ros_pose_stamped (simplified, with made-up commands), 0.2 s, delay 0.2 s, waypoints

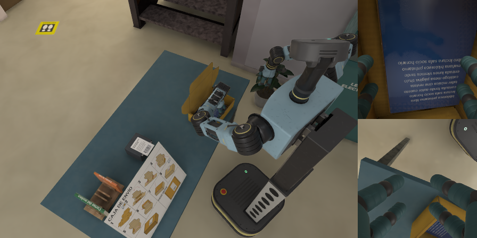R 352 -301 980, 11 0 -99, -70 71 -7, 28, tips 19 -22 131, 19 22 131, -19 22 131, -19 -21 131. L 459 -20 840, 16 3 -99, 96 22 17, 95, tips 18 55 131, 19 -56 131, -19 -56 131, -19 56 131. Base. Camera -122 675 2121, 44 -32 -84, -63 -77 -4
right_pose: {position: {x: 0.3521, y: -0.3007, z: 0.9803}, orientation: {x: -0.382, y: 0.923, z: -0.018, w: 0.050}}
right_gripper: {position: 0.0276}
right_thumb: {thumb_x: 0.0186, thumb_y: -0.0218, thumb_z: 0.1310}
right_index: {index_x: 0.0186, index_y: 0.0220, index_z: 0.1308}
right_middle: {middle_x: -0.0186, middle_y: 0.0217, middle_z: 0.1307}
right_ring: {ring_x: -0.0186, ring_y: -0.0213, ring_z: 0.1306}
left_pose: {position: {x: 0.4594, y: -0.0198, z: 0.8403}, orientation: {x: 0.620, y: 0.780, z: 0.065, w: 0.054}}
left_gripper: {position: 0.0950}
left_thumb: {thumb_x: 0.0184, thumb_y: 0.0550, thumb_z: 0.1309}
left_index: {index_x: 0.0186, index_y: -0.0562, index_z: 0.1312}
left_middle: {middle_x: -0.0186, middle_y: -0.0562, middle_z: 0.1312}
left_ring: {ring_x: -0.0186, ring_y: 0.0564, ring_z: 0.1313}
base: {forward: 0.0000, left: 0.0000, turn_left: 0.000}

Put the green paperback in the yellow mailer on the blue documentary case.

right_pose: {position: {x: 0.3521, y: -0.3009, z: 0.9803}, orientation: {x: -0.381, y: 0.923, z: -0.022, w: 0.047}}
right_gripper: {position: 0.0281}
right_thumb: {thumb_x: 0.0186, thumb_y: -0.0213, thumb_z: 0.1303}
right_index: {index_x: 0.0186, index_y: 0.0223, index_z: 0.1309}
right_middle: {middle_x: -0.0186, middle_y: 0.0220, middle_z: 0.1308}
right_ring: {ring_x: -0.0186, ring_y: -0.0216, ring_z: 0.1307}
left_pose: {position: {x: 0.4533, y: 0.0020, z: 0.9142}, orientation: {x: 0.582, y: 0.809, z: 0.060, w: 0.049}}
left_gripper: {position: 0.0560}
left_thumb: {thumb_x: 0.0184, thumb_y: 0.0334, thumb_z: 0.1309}
left_index: {index_x: 0.0186, index_y: -0.0365, index_z: 0.1312}
left_middle: {middle_x: -0.0186, middle_y: -0.0364, middle_z: 0.1312}
left_ring: {ring_x: -0.0186, ring_y: 0.0380, ring_z: 0.1313}
base: {forward: -0.0002, left: -0.0006, turn_left: 0.000}
